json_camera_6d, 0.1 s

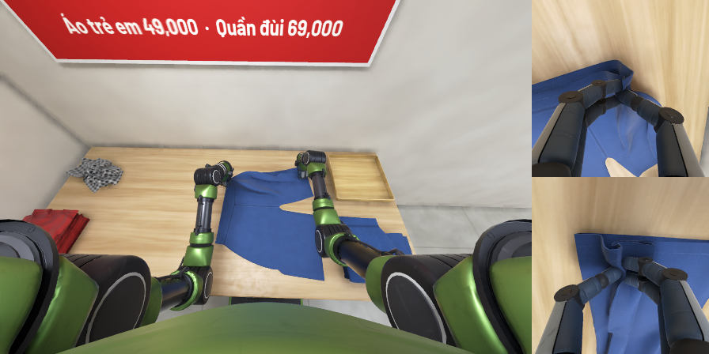R 192 -16 993, 1 53 85, 29 81 -51, 1, tips 0 -8 140, 12 10 143, -12 10 143. L -185 12 885, 0 32 95, 40 -87 30, 0, tips 0 6 141, 12 -7 144, -12 -6 144. Base. Head 0 57. Camera 1649, 0 -54 -84
{"right": {"position": [0.192, -0.016, 0.993], "rotation": [0.957, -0.248, 0.147, 0.289, 0.810, -0.510], "gripper": 0.001, "thumb": [0.000, -0.008, 0.140], "index": [0.012, 0.010, 0.143], "middle": [-0.012, 0.010, 0.143]}, "left": {"position": [-0.185, 0.012, 0.885], "rotation": [-0.917, -0.377, 0.131, 0.399, -0.868, 0.297], "gripper": 0.000, "thumb": [0.000, 0.006, 0.141], "index": [0.012, -0.007, 0.144], "middle": [-0.012, -0.006, 0.144]}, "base": [0.000, 0.000, 0.000], "head": [0.000, 1.001]}

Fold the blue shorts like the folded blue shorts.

{"right": {"position": [0.192, -0.016, 0.993], "rotation": [0.957, -0.248, 0.148, 0.289, 0.810, -0.511], "gripper": 0.005, "thumb": [0.000, -0.009, 0.142], "index": [0.012, 0.011, 0.144], "middle": [-0.012, 0.010, 0.144]}, "left": {"position": [-0.185, 0.012, 0.885], "rotation": [-0.917, -0.377, 0.131, 0.399, -0.867, 0.297], "gripper": 0.000, "thumb": [0.000, -0.015, 0.129], "index": [0.012, 0.011, 0.135], "middle": [-0.012, 0.010, 0.136]}, "base": [0.000, 0.000, 0.000], "head": [0.000, 1.001]}
